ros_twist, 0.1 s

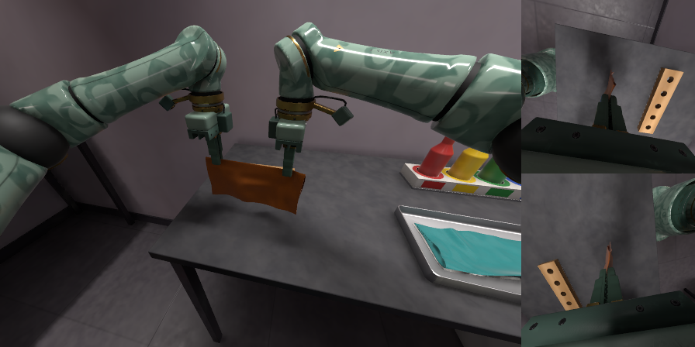R 562 23 1017, -1 1 -100, -100 6 1, 2. L 576 198 1018, 0 -1 -100, 100 -6 0, 2. Base. Camera 226 18 1233, 81 16 -57, 20 -98 0

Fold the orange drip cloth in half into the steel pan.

right_twist: {linear: {x: 0.025, y: -0.155, z: 0.010}, angular: {x: 0.00, y: 0.00, z: 0.00}}
right_gripper: {position: 0.000}
left_twist: {linear: {x: 0.026, y: -0.146, z: 0.001}, angular: {x: 0.00, y: 0.00, z: 0.00}}
left_gripper: {position: 0.004}
cmd_vel: {linear: {x: 0.000, y: 0.000}, angular: {z: 0.00}}
